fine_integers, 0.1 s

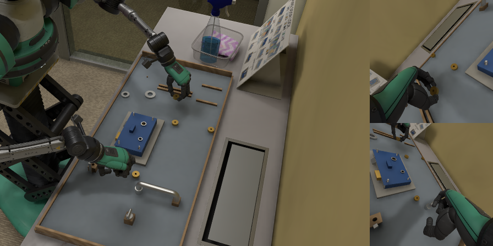R 451 -236 862, 1 0 -100, 82 57 1, 17, tips 17 25 106, 17 69 108, 6 43 74, -10 40 66, -22 39 59. L 511 208 816, 0 0 -100, -97 25 0, 16, tips 15 -28 124, 23 -61 125, 6 -58 125, -10 -40 60, -21 -40 54. Base. Camera 766 -883 1838, -13 68 -72, 96 27 8
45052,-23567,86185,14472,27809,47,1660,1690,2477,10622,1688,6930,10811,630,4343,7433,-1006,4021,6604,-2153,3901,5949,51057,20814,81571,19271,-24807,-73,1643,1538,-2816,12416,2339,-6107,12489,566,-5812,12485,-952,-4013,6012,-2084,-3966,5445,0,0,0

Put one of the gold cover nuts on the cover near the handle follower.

45068,-23578,86183,14473,27810,53,1709,1692,2470,10623,1666,6934,10810,632,4339,7379,-1012,4017,6589,-2117,3909,5935,49506,15912,83237,19247,-24800,-85,147,1638,-4316,12016,2239,-5407,12289,578,-5119,12193,-955,-4017,5788,-2075,-3972,5293,0,-9,2
